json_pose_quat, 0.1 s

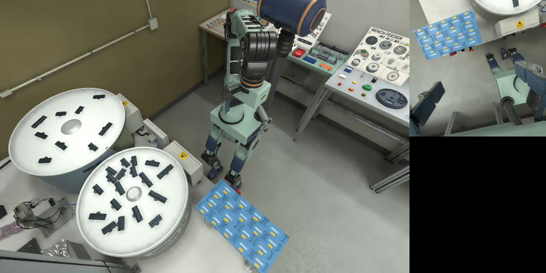R 281 221 461, 3 0 -100, -3 -100 0, 138. Base. Camera 676 442 1011, -40 -41 -82, -70 72 -3
{"arm": {"position": [0.281, 0.221, 0.461], "rotation": [0.002, -1.000, 0.014, -0.017], "gripper": 0.138}, "base": [0.000, 0.000, 0.000]}

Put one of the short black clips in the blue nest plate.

{"arm": {"position": [0.325, 0.182, 0.452], "rotation": [0.000, -0.999, 0.022, -0.030]}}
